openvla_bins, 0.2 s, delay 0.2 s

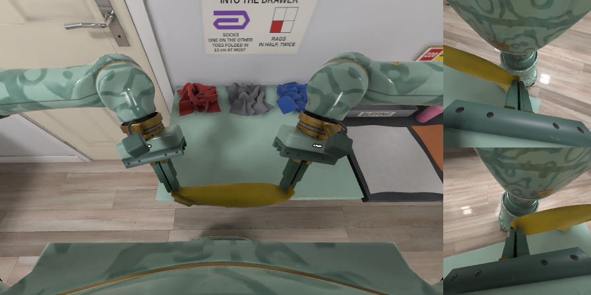R 142 79 361, -22 87 44, -97 -16 -17, 3. L -106 80 360, 24 87 44, -97 23 7, 2. Base. Head 0 60. Camera 1271, 0 -50 -87

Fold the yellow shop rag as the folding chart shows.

128 141 141 126 128 128 0 128 139 142 126 128 128 6 128 128 128 128 128
